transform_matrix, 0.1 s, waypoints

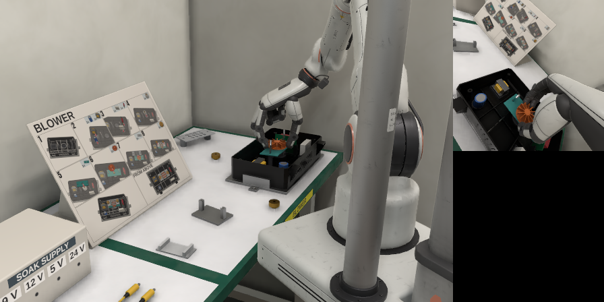R 617 -194 79, 0 1 -100, 65 76 0, 46, tips 20 31 177, 33 98 178, 9 99 177, -15 61 79, -31 60 72. Camera -547 705 632, 79 -49 -37, -53 -85 0
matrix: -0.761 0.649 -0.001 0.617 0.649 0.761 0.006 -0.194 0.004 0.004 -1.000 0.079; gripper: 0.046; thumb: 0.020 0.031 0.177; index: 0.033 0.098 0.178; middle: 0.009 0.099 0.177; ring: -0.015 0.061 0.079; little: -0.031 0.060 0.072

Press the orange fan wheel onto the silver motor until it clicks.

matrix: -0.768 0.640 -0.007 0.613 0.640 0.768 0.002 -0.194 0.007 -0.004 -1.000 0.061; gripper: 0.031; thumb: 0.024 0.069 0.166; index: 0.031 0.080 0.174; middle: 0.008 0.082 0.172; ring: -0.015 0.062 0.079; little: -0.030 0.059 0.072
